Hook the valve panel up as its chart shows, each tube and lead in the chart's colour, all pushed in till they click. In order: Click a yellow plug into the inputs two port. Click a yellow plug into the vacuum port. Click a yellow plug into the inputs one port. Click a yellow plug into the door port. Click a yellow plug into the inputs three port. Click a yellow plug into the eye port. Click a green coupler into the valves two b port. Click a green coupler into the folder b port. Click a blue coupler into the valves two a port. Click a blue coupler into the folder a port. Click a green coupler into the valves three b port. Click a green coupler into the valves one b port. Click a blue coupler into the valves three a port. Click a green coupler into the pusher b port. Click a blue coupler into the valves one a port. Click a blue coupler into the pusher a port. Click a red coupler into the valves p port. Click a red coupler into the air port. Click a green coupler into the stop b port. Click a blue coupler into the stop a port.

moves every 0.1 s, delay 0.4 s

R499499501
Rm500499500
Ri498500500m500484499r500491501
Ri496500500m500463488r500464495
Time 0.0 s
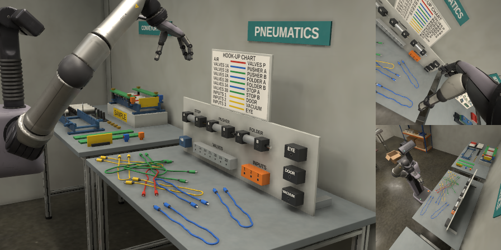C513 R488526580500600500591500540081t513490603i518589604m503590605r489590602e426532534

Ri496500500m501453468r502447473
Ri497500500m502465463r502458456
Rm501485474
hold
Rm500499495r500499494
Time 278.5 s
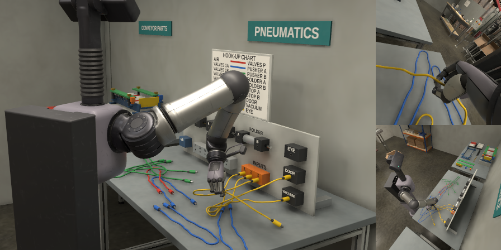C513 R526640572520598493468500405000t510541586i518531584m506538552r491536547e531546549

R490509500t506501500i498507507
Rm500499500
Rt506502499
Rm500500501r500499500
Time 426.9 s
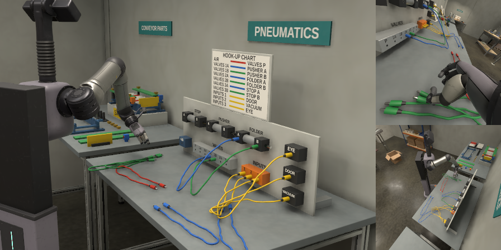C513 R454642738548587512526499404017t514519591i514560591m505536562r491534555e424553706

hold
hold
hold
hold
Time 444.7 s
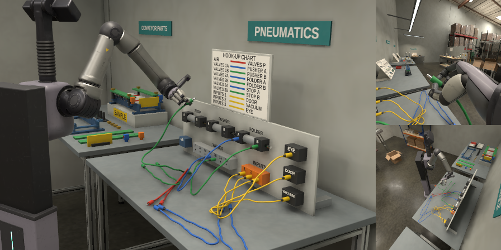C513 R503573638569552450468460414003t515527590i515548592m506538553r491536547e429511662

hold
hold
hold
hold
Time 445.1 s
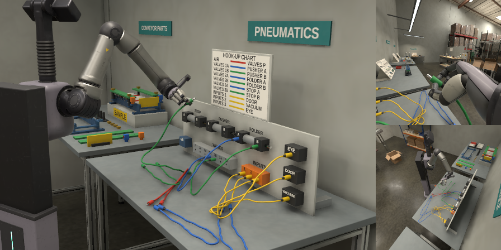C513 R503573638569552450468460414003t515527590i515548592m506538553r491536547e429511662

hold
hold
hold
hold
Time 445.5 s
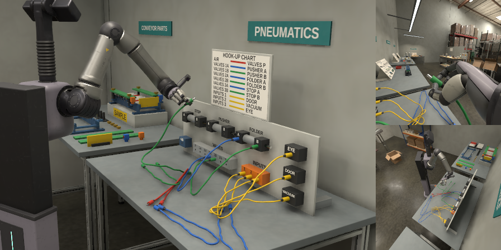C513 R503573638569552450468460414003t515527590i515548592m506538553r491536547e429511662

hold
Rt500511496i503488492
hold
hold
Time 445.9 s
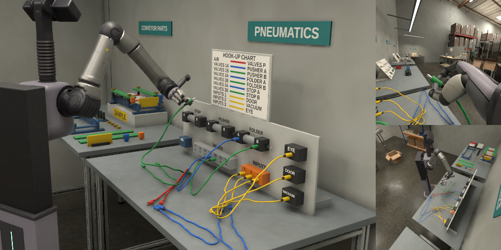C513 R503573638569552450468460414003t515527590i515548592m506538553r491536547e429511662

hold
hold
hold
hold
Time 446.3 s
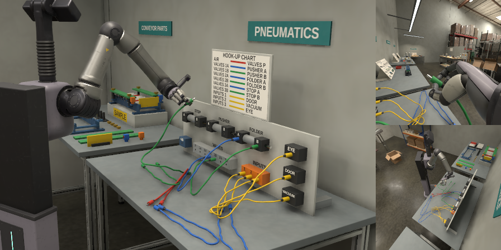C513 R503573638569552450468460414003t514527590i515547592m506538553r491536547e429511662

hold
hold
hold
hold
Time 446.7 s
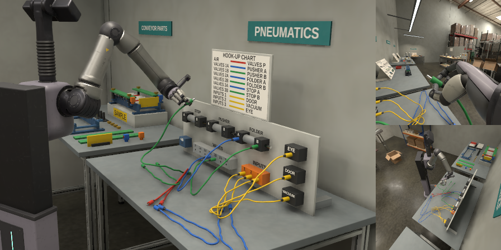C513 R503573638569552450468460414003t514527590i515547592m506538553r491536547e429511662

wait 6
Rt502512495
hold
hold
hold
hold
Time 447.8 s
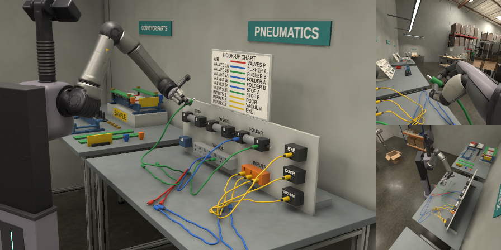C513 R503573638569552450468460414003t514527591i515547592m506538553r491536547e429511662

hold
hold
hold
hold
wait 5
